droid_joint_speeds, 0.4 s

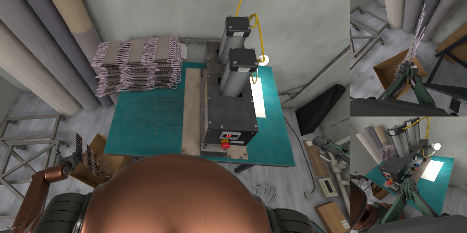R joints -20 44 66 115 -69 96 -43, 306 -474 1136, 66 56 -50, 64 -76 0, 0. L joints -30 43 12 87 -132 28 5, 329 637 632, 57 24 -79, 40 -92 1, 2. Torso joints 412. Camera 85 5 1692, 46 3 -89, 7 -100 0

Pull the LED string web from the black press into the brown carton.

[0.00, 0.00, 0.00, 0.00, 0.00, 0.00, 0.00, 1.00, 0.37, -0.10, -0.38, -0.76, 0.12, -0.43, -0.17, 1.00, 0.001]
